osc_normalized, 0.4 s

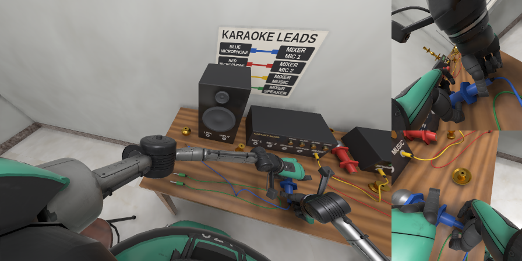R 334 -294 21, 41 38 -83, -9 -89 -45, 19, tips 15 23 106, 17 70 108, 6 44 68, -10 40 61, -21 39 55. L 398 -293 57, 21 -31 -93, -5 94 -33, 29, tips 13 -18 108, 17 -79 108, 6 -44 68, -10 -40 60, -22 -41 54. Base. Head 14 45. Camera 102 19 594, 65 17 -74, 24 -97 -1

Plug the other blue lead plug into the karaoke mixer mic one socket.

[-0.034, 0.003, 0.090, -0.006, -0.002, 0.014, 0.62, 0.000, 0.000, 0.000, 0.000, 0.000, 0.000, 0.000, -0.002, 0.024, 0.000, -0.002, 0.009, -0.002, 0.000, 0.009, 0.088, 0.502, 0.153, -0.022, 0.169, 0.402, 0.39, 0.008, 0.000, 0.000, -0.002, 0.006, -0.001, 0.000, 0.002, 0.023, 0.002, 0.001, 0.014, 0.003, 0.004, 0.020, 0.000, 0.000, 0.000, 0.000, 0.000]
